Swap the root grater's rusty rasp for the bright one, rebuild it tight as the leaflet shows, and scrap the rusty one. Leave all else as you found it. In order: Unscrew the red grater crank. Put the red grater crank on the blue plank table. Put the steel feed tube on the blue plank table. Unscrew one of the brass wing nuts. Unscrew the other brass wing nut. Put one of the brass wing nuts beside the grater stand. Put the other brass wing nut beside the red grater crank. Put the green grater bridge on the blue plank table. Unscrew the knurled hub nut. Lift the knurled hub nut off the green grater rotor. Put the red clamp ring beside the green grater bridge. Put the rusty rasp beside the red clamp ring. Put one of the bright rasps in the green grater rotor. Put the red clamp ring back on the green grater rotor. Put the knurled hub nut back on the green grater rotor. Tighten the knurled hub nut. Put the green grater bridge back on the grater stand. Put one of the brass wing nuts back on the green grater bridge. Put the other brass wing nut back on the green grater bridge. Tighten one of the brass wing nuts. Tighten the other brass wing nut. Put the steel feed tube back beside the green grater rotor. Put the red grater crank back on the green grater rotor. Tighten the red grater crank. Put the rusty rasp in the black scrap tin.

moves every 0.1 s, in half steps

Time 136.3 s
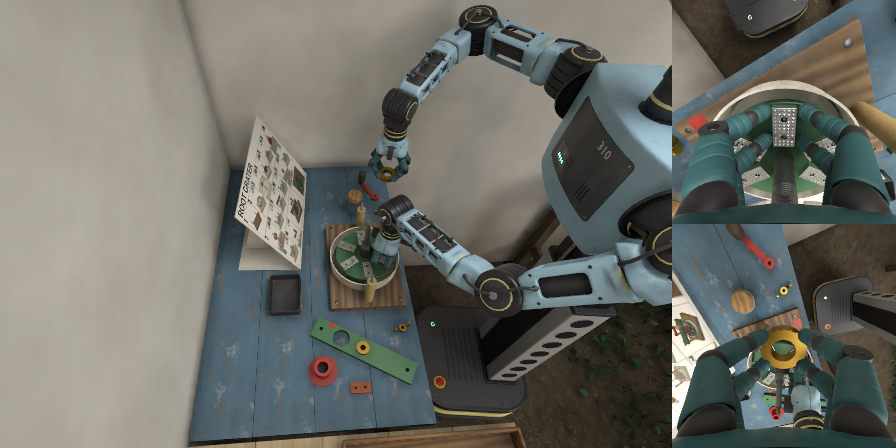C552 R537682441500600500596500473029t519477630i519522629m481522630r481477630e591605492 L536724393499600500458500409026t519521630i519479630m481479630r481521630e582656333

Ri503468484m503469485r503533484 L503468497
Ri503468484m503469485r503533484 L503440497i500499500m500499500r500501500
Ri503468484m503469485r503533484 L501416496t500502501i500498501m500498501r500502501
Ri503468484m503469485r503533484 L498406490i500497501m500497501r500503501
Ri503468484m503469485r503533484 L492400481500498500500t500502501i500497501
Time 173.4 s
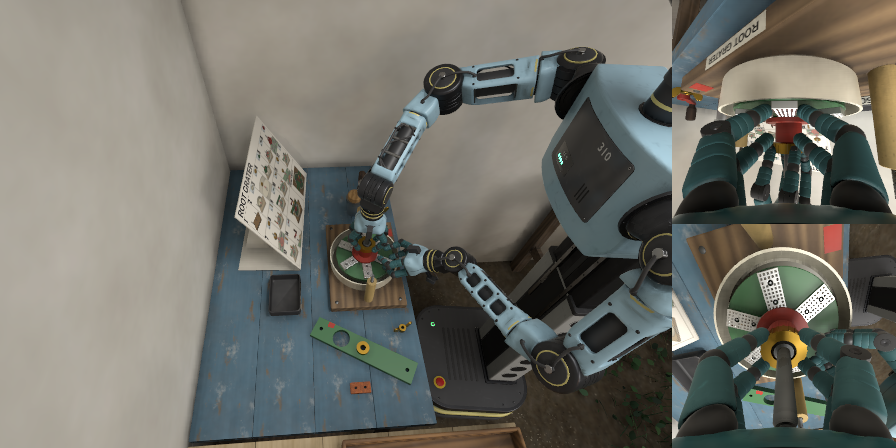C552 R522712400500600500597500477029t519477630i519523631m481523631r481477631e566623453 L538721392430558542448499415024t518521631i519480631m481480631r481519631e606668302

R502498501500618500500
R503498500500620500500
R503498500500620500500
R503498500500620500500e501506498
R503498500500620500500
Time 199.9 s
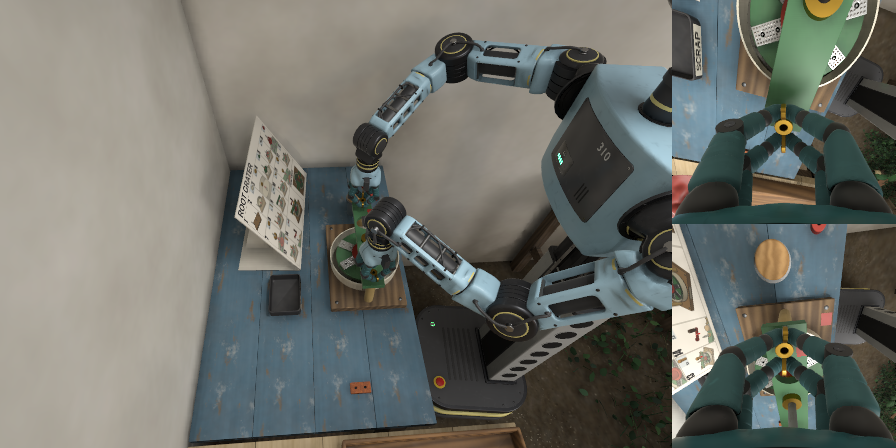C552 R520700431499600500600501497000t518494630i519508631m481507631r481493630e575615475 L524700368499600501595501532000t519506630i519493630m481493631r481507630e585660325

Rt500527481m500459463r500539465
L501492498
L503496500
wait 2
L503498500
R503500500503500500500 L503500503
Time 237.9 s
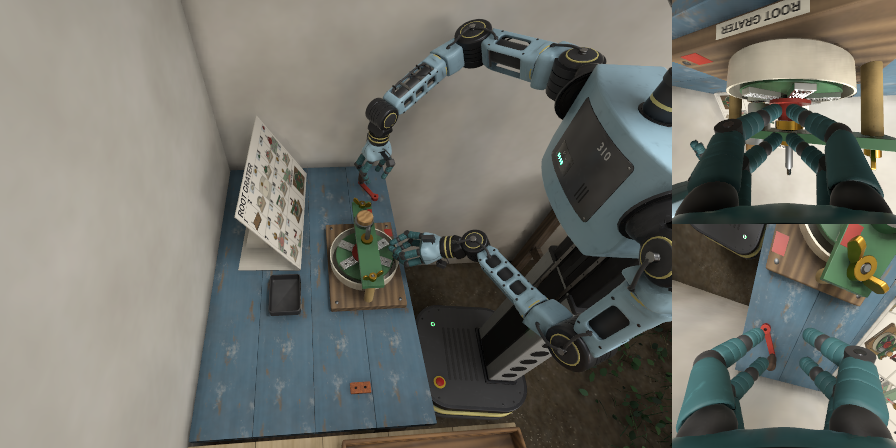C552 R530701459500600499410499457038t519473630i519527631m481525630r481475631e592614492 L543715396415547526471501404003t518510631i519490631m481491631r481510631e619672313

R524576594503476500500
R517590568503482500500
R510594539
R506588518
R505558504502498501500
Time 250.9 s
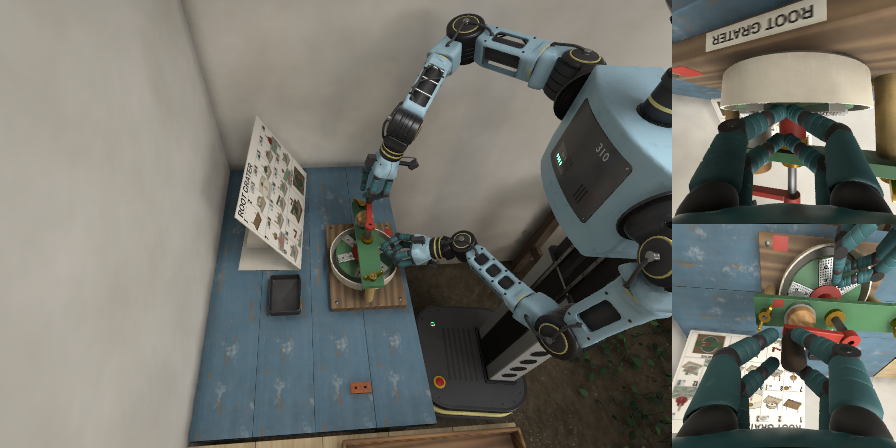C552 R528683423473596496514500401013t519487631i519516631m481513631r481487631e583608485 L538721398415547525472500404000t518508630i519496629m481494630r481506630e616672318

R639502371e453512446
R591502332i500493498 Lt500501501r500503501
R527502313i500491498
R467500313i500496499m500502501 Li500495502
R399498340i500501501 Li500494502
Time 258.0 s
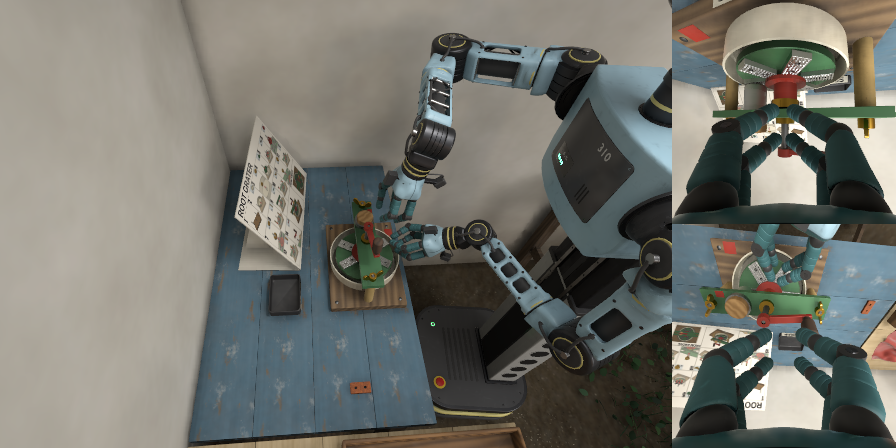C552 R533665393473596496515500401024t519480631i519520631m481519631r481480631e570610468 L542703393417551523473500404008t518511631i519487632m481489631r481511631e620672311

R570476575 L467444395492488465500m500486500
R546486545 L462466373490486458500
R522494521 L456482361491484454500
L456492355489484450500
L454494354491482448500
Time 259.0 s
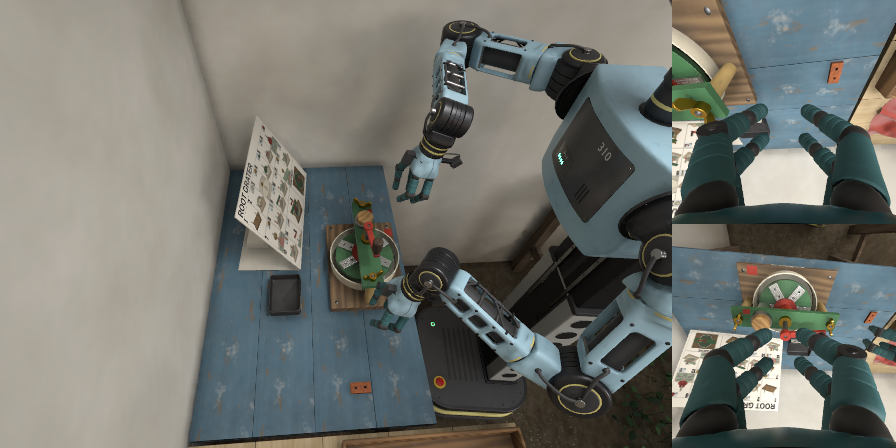C552 R542662403474596497515500401024t518480631i519520631m481519631r481480631e576608478 L525696336467594502495500400033t518525631i519475631m481475631r481525631e604664293

L458522368498484452500
L466548387499486460500
L475572410500488469500
L482592436499492479500
L489600457500496487500
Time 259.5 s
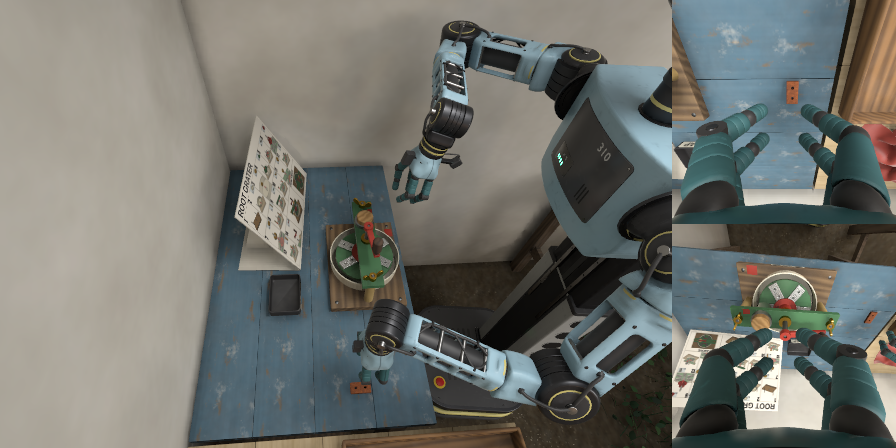C552 R542662403474596497515501401024t518480631i519520631m481519631r481480631e576608478 L517708312496600500505500400033t518525631i519475631m481475631r481525631e593659290

L495604475499498492500
L499604486
L501598493
L503588497
L503558500
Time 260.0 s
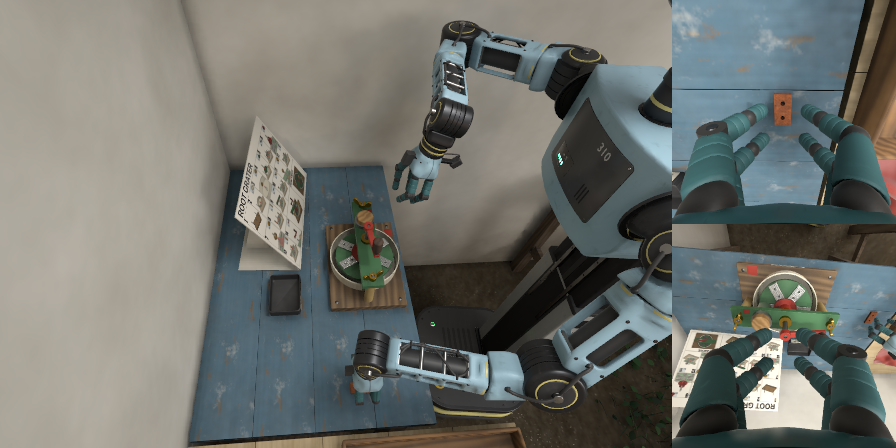C552 R542662403474596497515501401024t518480631i519520631m481519631r481480631e576608478 L516730308501600500506500400033t518525631i519475631m481475631r481525631e590659295

hold
hold
hold
hold
hold
hold
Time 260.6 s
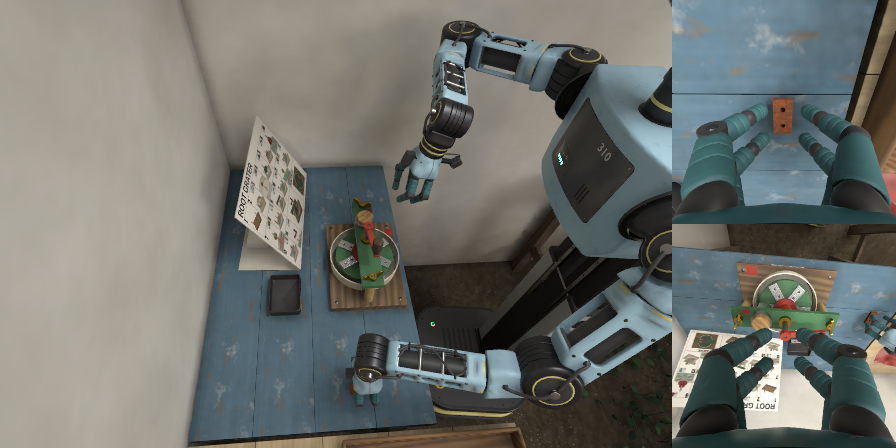C552 R542662403474597497515501401024t518480631i519520631m481519631r481480631e576608478 L517733309500600500506500400033t518525631i519475631m481475631r481525631e590660296

L502500501
L500500503
hold
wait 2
L502514501
L502530501
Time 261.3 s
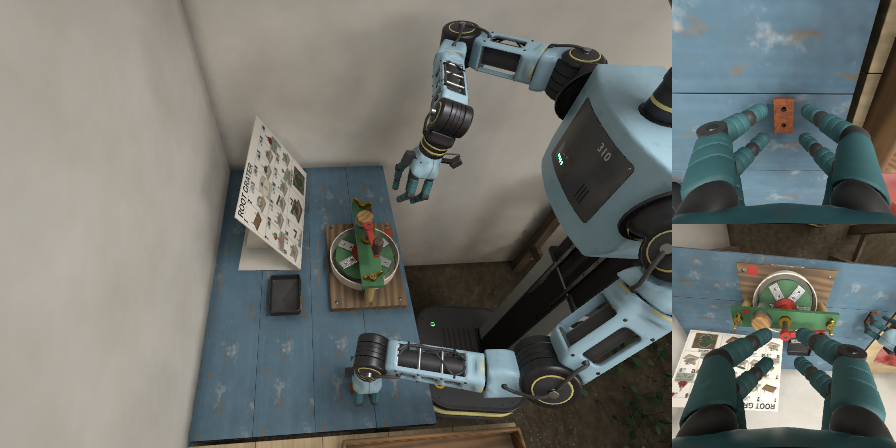C552 R542662403474597497515501401024t518480631i519520631m481519631r481480631e576608478 L516734309500600500506500400033t518525631i519475631m481475631r481525631e590660296

L502538501
L503532500
L503518500
L504508501
hold
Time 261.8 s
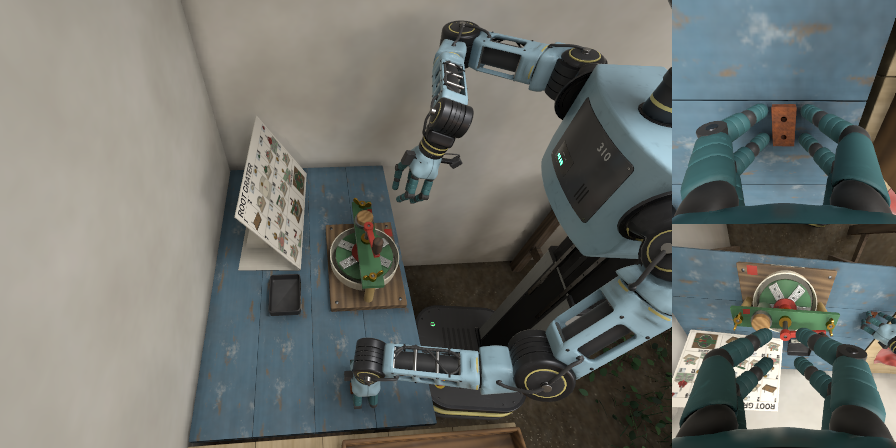C552 R542662403474597497515501401024t518480631i519520631m481519631r481480631e576608478 L516740309500600500506500400033t518525631i519476631m481475631r481525631e588660299

Lt500495500i500505500m500505500r500494500
Li500505500r500490500
Lt500495500i500505500m500505500r500495500
Lt500495500i500505500m500505500r500495500
Lt500495500i500505500m500500499r500501500
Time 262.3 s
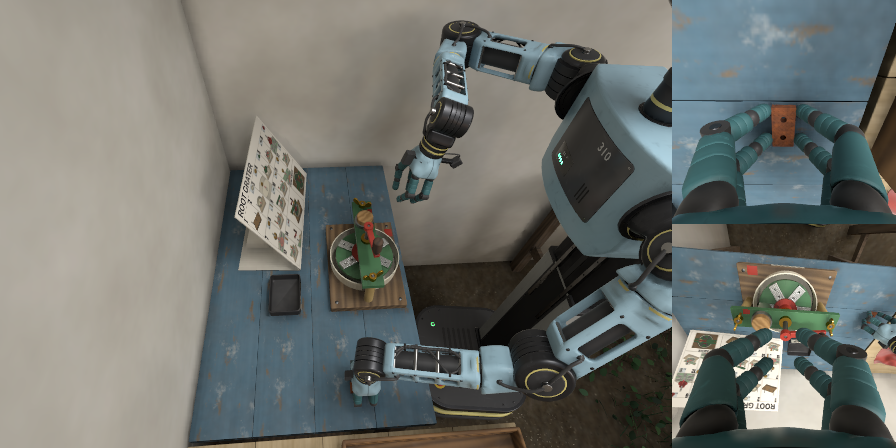C552 R542662403474596497515500401024t518480631i519520631m481519631r481480631e576608478 L516740309500600500506500400024t518519631i519479631m481479631r481519631e588660299

Lt500499500i500502500m500502500r500498500
Lt500492497i500514495m500514495r500486495
Lt500485493i500526488m500526489r500475488
Lt500480490i500533483m500532484r500468483
Lr500470484
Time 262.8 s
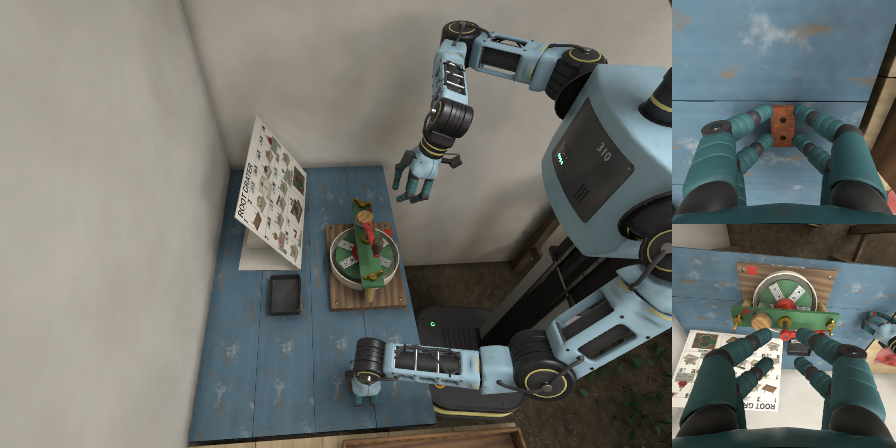C552 R542662403474597497515501401024t518480631i519520631m481519631r481480631e576608478 L516740309500600500506500400020t518517630i519481631m481481631r481517630e588660299

hold
Lt500482492i500531484
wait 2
L502476501500498500500
L501454508500496500500
L499438533500490500500
L499438558500482500500
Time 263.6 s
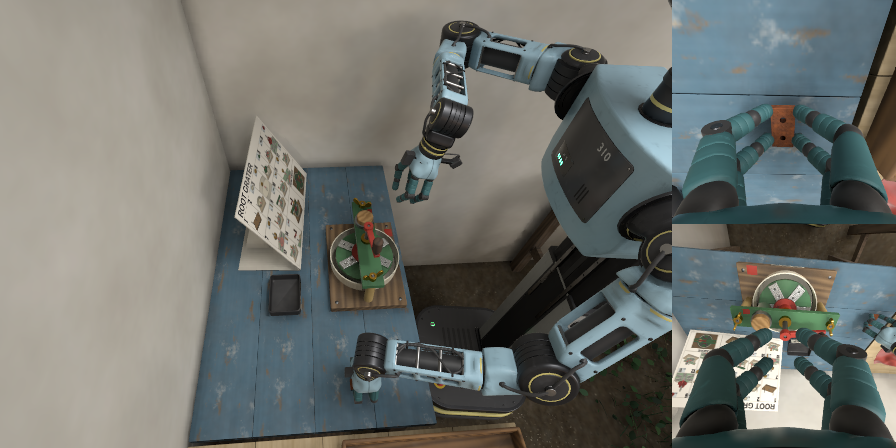C552 R542662403474597497515501401024t518480631i519520631m481519631r481480631e576608478 L516734311500600500508500400019t518517630i519481631m481481631r481517630e590660297

L499444584500476500500
L497450598500472500500
L496460597501472498500
L497470583501474498500
L498480553
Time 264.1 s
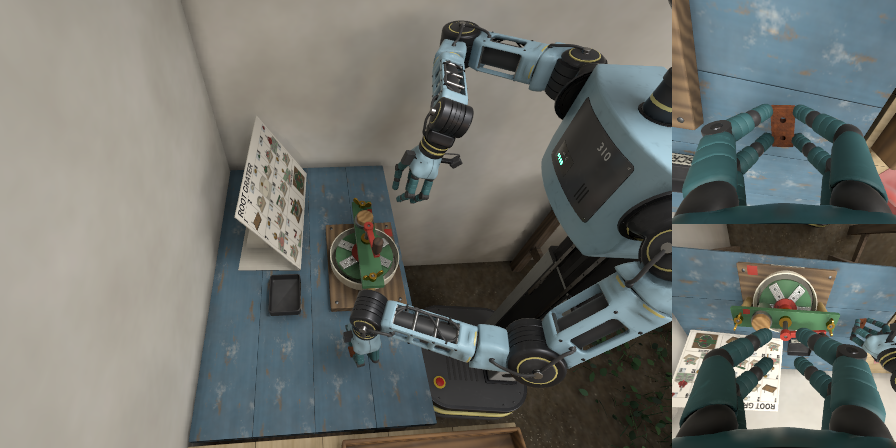C552 R542662403474597497514501401024t518480631i519520631m481519631r481480631e576608478 L515725330500600500527500404019t518517630i519481631m481481631r481517630e588661305

L500490526500492500500
L502496507
hold
hold
hold
hold
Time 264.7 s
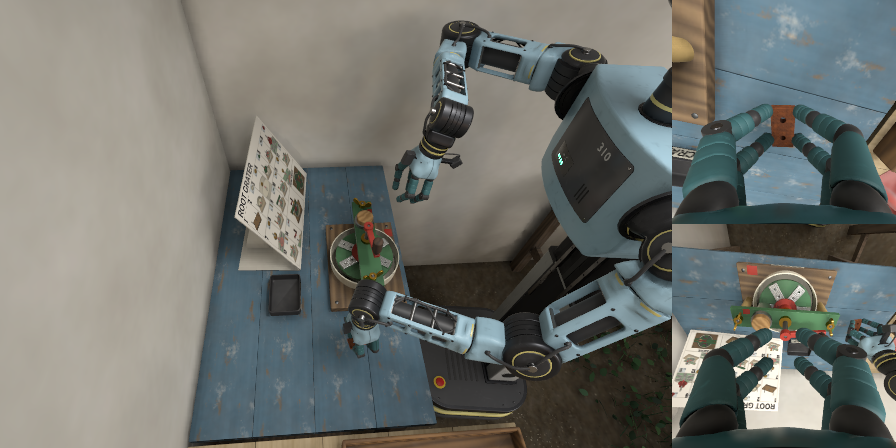C552 R542662403474597497515501401024t518480631i519520631m481519631r481480631e576608478 L515723333500600500530500405019t518517630i519481631m481481631r481517630e587661307

B503500498
B510501492
B521502484
B531504476
B540504469
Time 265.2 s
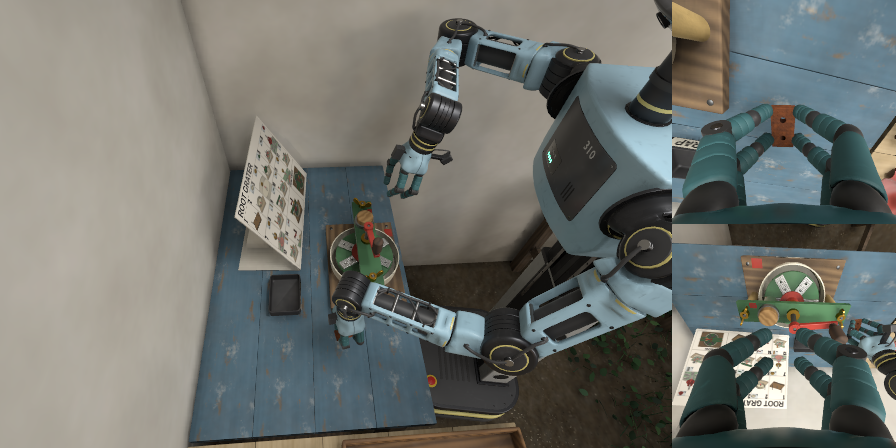C552 R534662408474596498509501400024t518480631i519520631m481519631r481480631e573608481 L504723339500600500525500403019t518517630i519481631m481481631r481517630e576661310

B547504464
B551504461
B552505460
B549505461
B544504465
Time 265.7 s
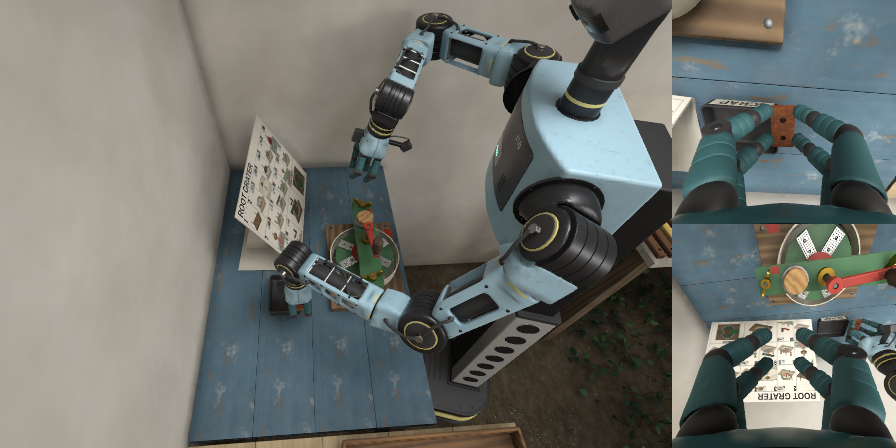C552 R513663423474597502495500400024t518480631i519520631m481519631r481480631e563608489 L474724359501600500512500401019t518517630i519481631m481481631r481517630e543661319

B537503471
B529503478
B518502486
hold
hold
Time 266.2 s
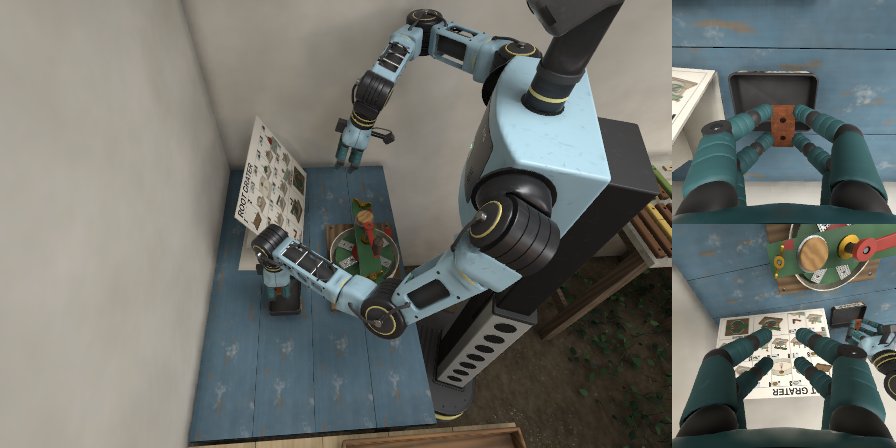C552 R505663430474597503490500401024t518480631i519520631m481519631r481480631e558608495 L462724369501600500506500400019t518517630i519481631m481481631r481517630e527661326

hold
hold
hold
hold
Lt500483493i500532483m500532483
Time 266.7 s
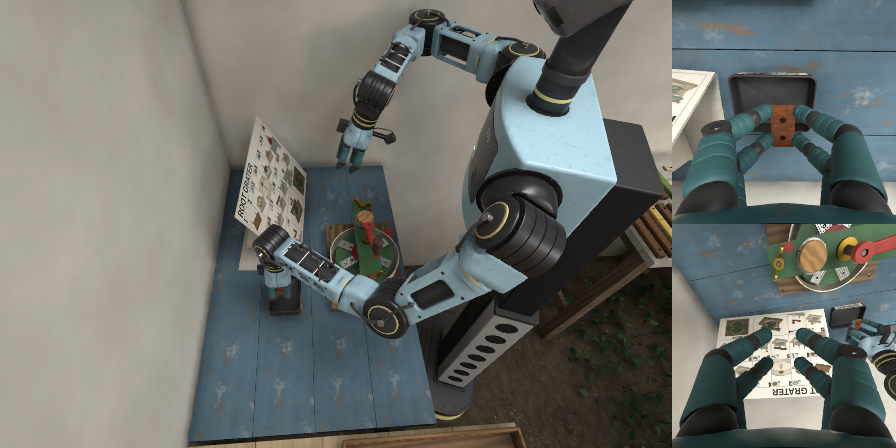C552 R506663430474597503490500401024t518480631i519520631m481519631r481480631e558608494 L463724368500600500506500400019t518517630i519481631m481481631r481517630e527661326

hold
hold
L510514513
L515532525
L513556526
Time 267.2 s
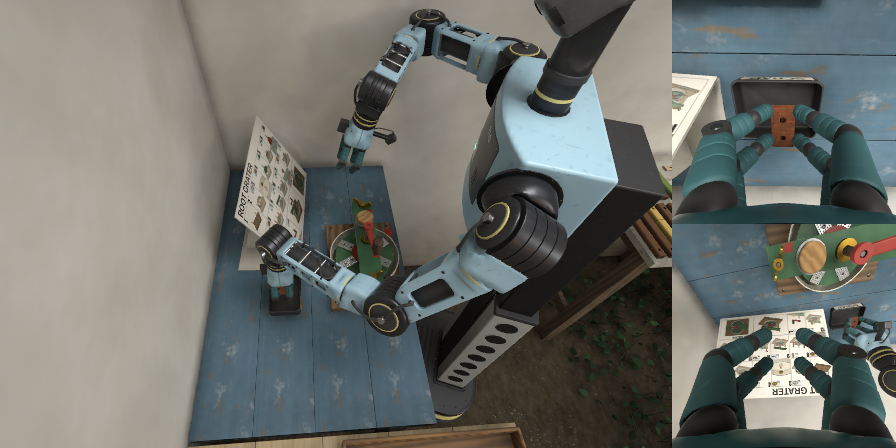C552 R506662430474596503490501401024t518480631i519520631m481519631r481480631e558608494 L464727371500600500506500400019t518517630i519481631m481481631r481517630e527661327

L509566515
L505566504
L504554498t500487495i500525489m500525489r500477489
L503534497t500495498i500509497m500509497r500492497
Lt500501500i500499500m500499500r500501500
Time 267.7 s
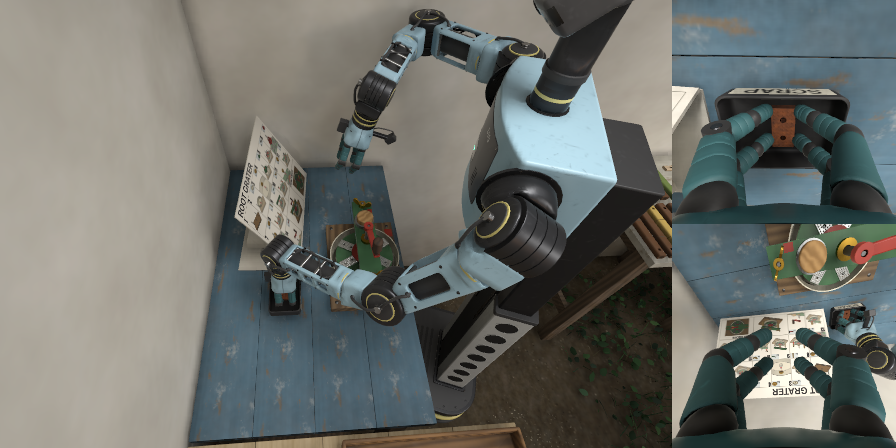C552 R506662430474596503490501401024t518480631i519520631m481519631r481480631e558608494 L465739372501600500506500400021t518518630i519481631m481481631r481518631e526661332

Lt500503500i500497500m500497500r500503500
Lt500503500i500496500m500496500r500503500
hold
Li500499500m500499500r500502500
Lt500502500r500502500
Lm500499500r500502500
Lt500502501i500499500r500502500
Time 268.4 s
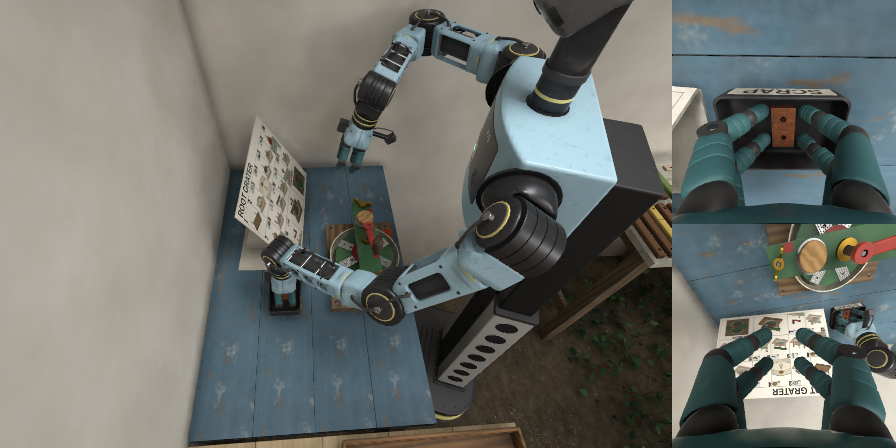C552 R506662430474597503490501401024t518480631i519520631m481519631r481480631e558608494 L465739372500600500506500400031t518523631i519476631m481476631r481523631e526661332

hold
hold
L503474500
L503448500
L504426498
L510416498
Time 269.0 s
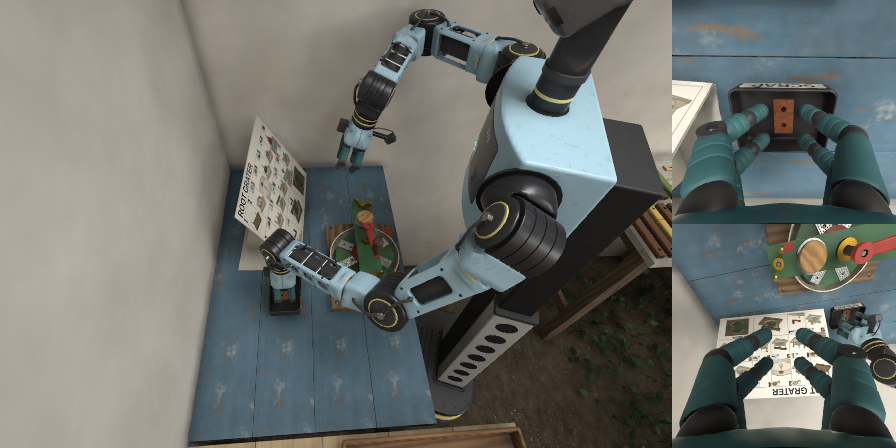C552 R506662430474597503490500401024t518480631i519520631m481519631r481480631e558608494 L465731372500600500506500400031t518524631i519476631m481476631r481524631e527661329

L526408500
L544408500
L557416503
L560432502
L544458503
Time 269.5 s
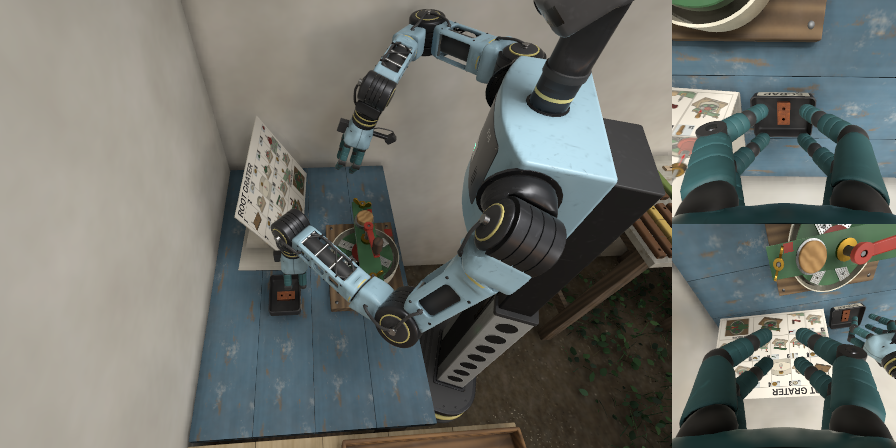C552 R506662430474597503490500401024t518480631i519520631m481519631r481480631e558608494 L474713372499600500506500400032t518524631i519476631m481476631r481524631e532664323

L526480500
hold
hold
hold
hold
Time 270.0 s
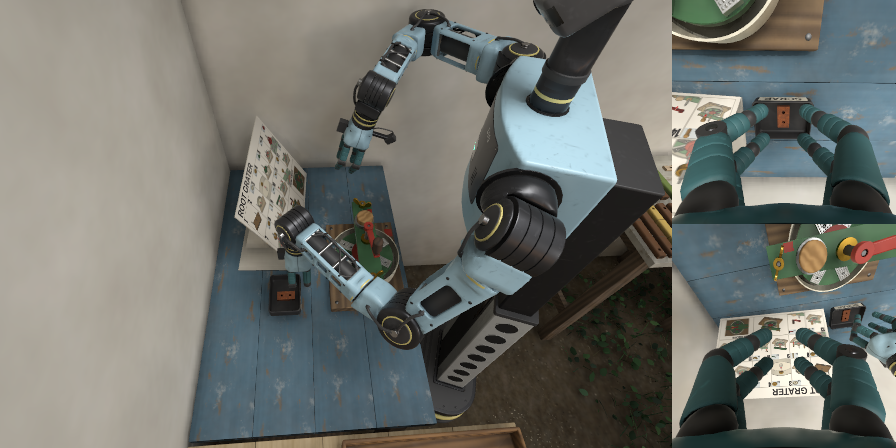C552 R506662430474597503490501401024t518480631i519520631m481519631r481480631e558608494 L476712373500600500506500400032t518524631i519476631m481476631r481524631e534665322

hold
hold
hold
hold
hold
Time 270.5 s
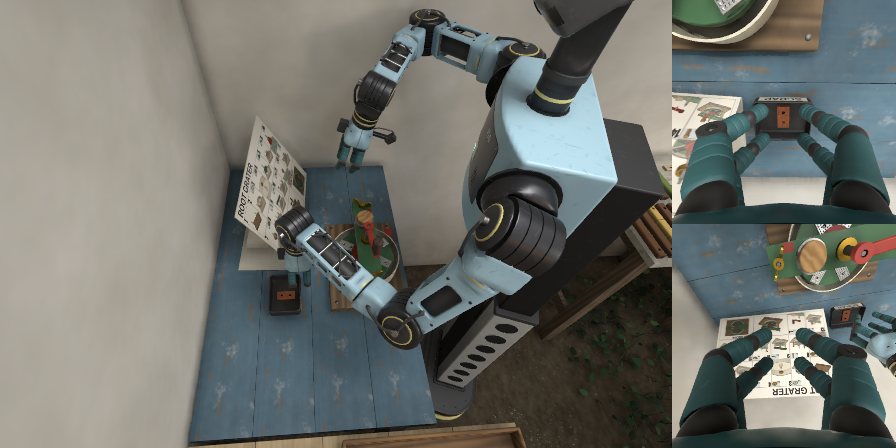C552 R506662430474597503490501401024t518480631i519520631m481519631r481480631e558608494 L476712373500600500506500400032t518524631i519476631m481476631r481524631e534665322

hold
hold
hold
hold
hold
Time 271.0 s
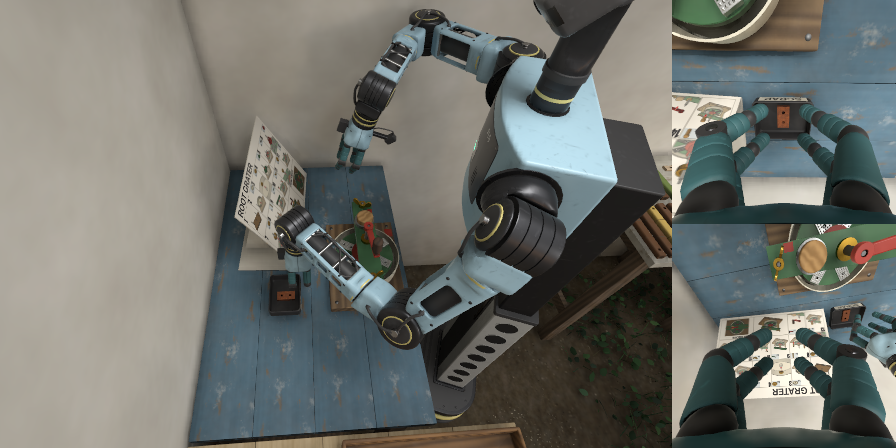C552 R506662430474597503490501401024t518480631i519520631m481519631r481480631e558608494 L476712373500600500506500400032t518524631i519476631m481476631r481524631e534665322

done
